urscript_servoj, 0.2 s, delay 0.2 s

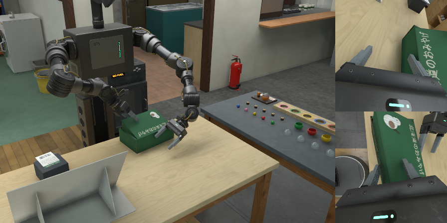R joints 85 25 -119 131 -28 -45 -108, 409 -28 120, 33 54 -77, 92 0 39, 62. L joints 71 15 -109 51 -19 46 -117, 614 19 58, -10 -85 -52, -98 1 18, 100. Torso joints 784. Base. Camera 1705 -846 916, -69 57 -44, 63 77 0
servoj([1.4891, 0.4377, -2.0693, 2.2788, -0.4901, -0.7808, -1.8865]) # right
rq_move(112) # right
servoj([1.2465, 0.2650, -1.9062, 0.8974, -0.3279, 0.8057, -2.0479]) # left
rq_move(24) # left
set_torso([0.784])
set_base([0.000, 0.000, 0.0000])

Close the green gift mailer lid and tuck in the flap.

servoj([1.6491, 0.2748, -2.1057, 2.1853, -0.7023, -0.4006, -1.4375]) # right
rq_move(54) # right
servoj([1.2539, 0.2739, -1.9016, 0.9185, -0.3322, 0.7944, -2.0435]) # left
set_torso([0.779])
set_base([0.000, 0.000, -0.0004])
